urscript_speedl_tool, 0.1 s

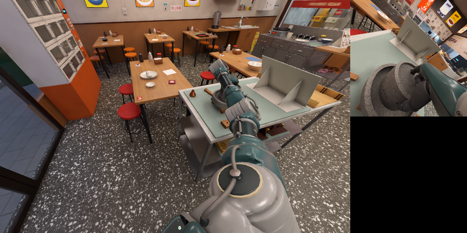R 361 428 696, 19 98 2, 93 -19 31, 53, tips 16 1 124, 16 92 126, 6 45 63, -10 43 56, -22 42 51. Base. Head -42 44. Camera 1389, 0 70 72, 100 0 0

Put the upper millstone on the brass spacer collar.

speedl(in_tool([-0.004, -0.003, -0.005, 0.00, 0.00, 0.00]), a=5)
rq_move(153)
set_thumb([-0.010, -0.190, 0.020])
set_index([-0.010, 0.180, 0.020])
set_middle([0.000, 0.000, 0.000])
set_ring([0.000, 0.000, 0.000])
set_little([0.000, 0.000, 0.000])
set_base([0.000, 0.000, 0.00])
set_head([0.00, 0.00])
